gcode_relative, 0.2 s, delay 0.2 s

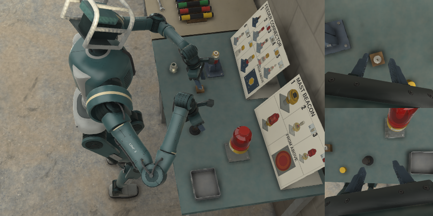R 409 -256 205, 35 7 -94, 22 -98 1, 67. L 490 46 70, 31 -17 -94, -46 -89 1, 50. Base. Camera 156 -1032 1564, 7 54 -84, 99 -13 -1

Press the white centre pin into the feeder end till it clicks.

T2 G91 G1 X-0.7 Y0.3 Z-11.6 A0.0 B0.0 C0.0 S39.3
